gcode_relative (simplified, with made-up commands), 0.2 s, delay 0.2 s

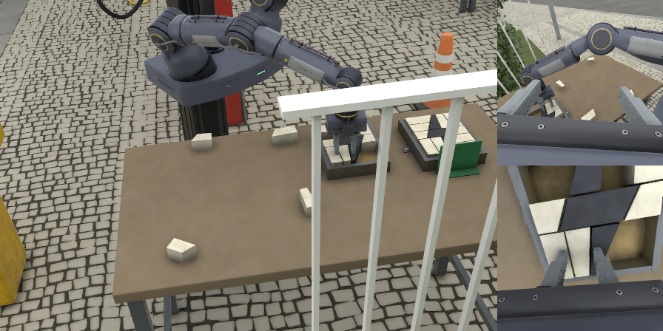R 647 5 64, 0 0 -100, 56 83 0, 38. L 318 144 433, 48 -83 -28, -88 -43 -22, 110. Base. Camera 1581 -965 1052, -66 44 -61, 60 80 -7

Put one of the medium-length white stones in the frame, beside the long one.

T1 G91 G1 X-0.3 Y-4.9 Z16.3 A-0.1 B0.2 C-2.0 S59.6
